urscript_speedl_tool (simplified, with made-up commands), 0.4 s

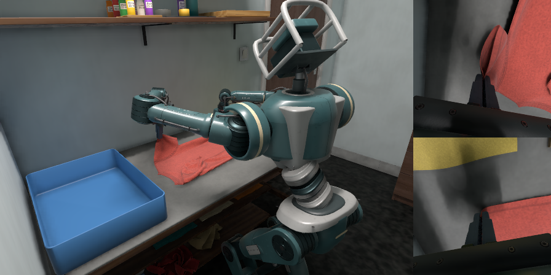R 67 527 1319, -9 99 11, 68 14 -72, 4. L -244 460 1106, -10 99 11, 68 15 -72, 2. Base. Camera 570, -1 40 92, 100 4 0

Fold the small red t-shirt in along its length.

right: speedl(in_tool([-0.001, 0.025, -0.017, 0.16, 0.02, 0.00]), a=5)
right: rq_move(244)
left: speedl(in_tool([0.001, 0.075, -0.059, 0.15, 0.01, 0.00]), a=5)
left: rq_move(247)
set_base([0.000, 0.000, 0.000])
